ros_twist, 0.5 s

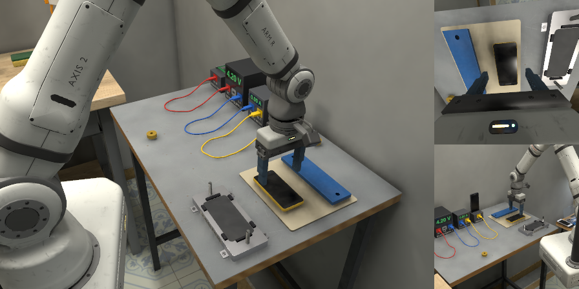R 515 179 72, 0 0 -100, -94 -34 0, 83. Camera 288 -419 598, 11 81 -58, 99 -15 -2

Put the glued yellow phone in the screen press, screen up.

twist: {linear: {x: 0.001, y: 0.000, z: -0.010}, angular: {x: 0.00, y: 0.00, z: 0.00}}
gripper: {position: 0.083}
